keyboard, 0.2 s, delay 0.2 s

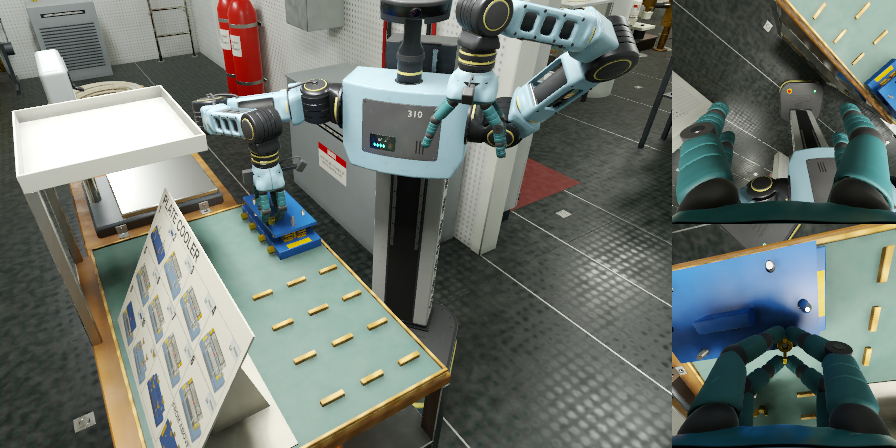R -160 606 932, 0 100 0, 36 0 -93, 0, tips 19 -6 131, 19 9 131, -19 8 130, -19 -6 131. L 228 369 801, 0 100 0, -94 0 34, 112, tips 19 66 131, 19 -66 131, -19 -66 131, -19 66 131. Base. Camera 710, -1 56 83, 100 2 0

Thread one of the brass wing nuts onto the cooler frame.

R> f1 e25
